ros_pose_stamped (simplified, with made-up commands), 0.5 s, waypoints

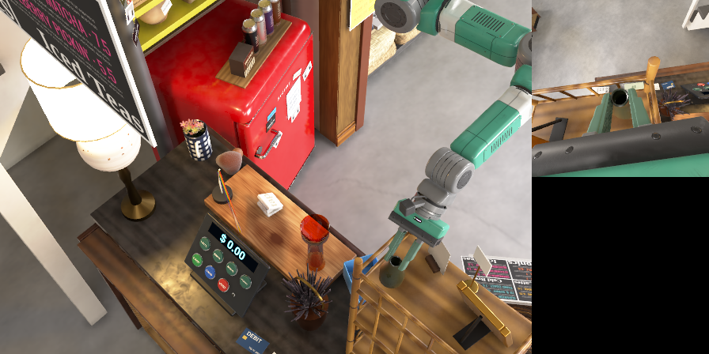R 315 -543 1495, -5 -71 -70, -100 6 0, 25. Base. Camera 541 -1153 2783, -38 40 -83, 80 60 -7
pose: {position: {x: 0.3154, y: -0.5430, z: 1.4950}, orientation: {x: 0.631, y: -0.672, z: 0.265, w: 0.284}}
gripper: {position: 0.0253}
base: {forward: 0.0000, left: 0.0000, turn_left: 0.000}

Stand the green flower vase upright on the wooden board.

pose: {position: {x: 0.3044, y: -0.5037, z: 1.5579}, orientation: {x: 0.632, y: -0.669, z: 0.270, w: 0.283}}
gripper: {position: 0.0128}
base: {forward: 0.0001, left: 0.0000, turn_left: 0.000}
